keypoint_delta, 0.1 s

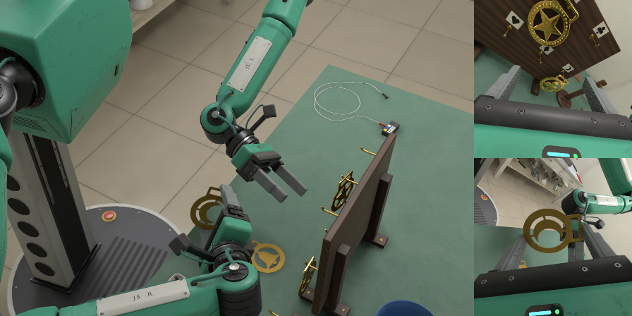R -41 825 664, -18 28 94, 39 -86 33, 87. L 101 889 769, 68 25 -69, -44 -61 -66, 98. Camera 1064, 0 72 70, 100 0 0

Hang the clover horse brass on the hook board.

R494501473491459518475469490 L488535446511496504506497508
